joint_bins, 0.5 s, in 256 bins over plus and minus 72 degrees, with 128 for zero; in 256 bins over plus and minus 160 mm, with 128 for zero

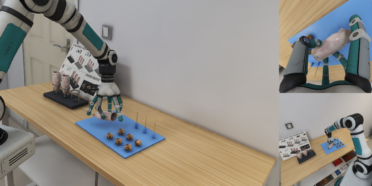R joints 20 23 105 -13 57 7, 510 -211 901, -15 -16 -98, 94 -33 -9, 45, tips 0 -30 146, 93 -30 144, 17 25 146, -17 25 146, -99 -32 141. Torso joints 595. Base. Camera -403 -588 1372, 91 24 -34, 30 -95 11

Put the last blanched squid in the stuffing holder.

105 126 131 96 132 146 48 128 128 128 126 129 129 128 128 128 127 127 128 131 129 130 128 128 128 128
